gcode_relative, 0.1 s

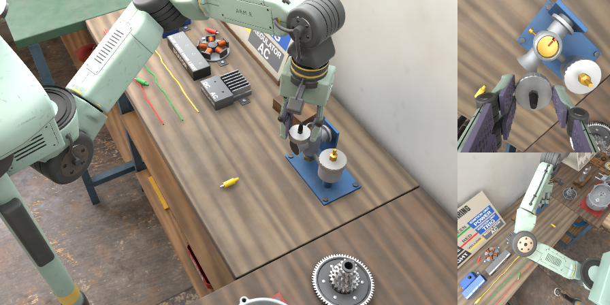R 605 -291 1004, -1 0 -100, 47 -88 0, 41. Base. Camera 93 -710 1710, 40 50 -77, 77 -64 -2

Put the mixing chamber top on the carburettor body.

G91 G1 X14.0 Y1.8 Z0.9 A0.0 B-0.2 C8.9 S31.7
